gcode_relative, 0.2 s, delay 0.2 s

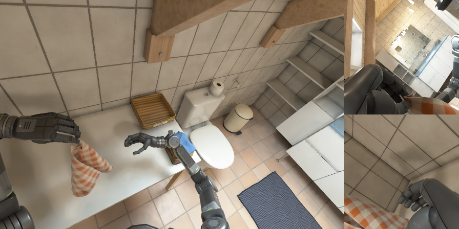R 513 -103 220, -28 96 0, 96 28 0, 51, tips 15 14 124, 21 80 126, 4 80 125, -13 81 122, -28 82 110. L 488 103 482, -10 -68 -73, 43 63 -64, 0, tips 15 -42 123, 21 -56 125, 4 -54 125, -13 -51 122, -27 -52 109. Base. Camera 167 70 994, 45 -47 -76, -48 -84 23

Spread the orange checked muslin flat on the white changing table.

T1 G91 G1 X-2.1 Y-1.0 Z0.0 A0.0 B-0.4 C0.7 S50.6
T2 G91 G1 X-2.7 Y-1.1 Z0.2 A-0.8 B1.6 C-0.4 S0.4
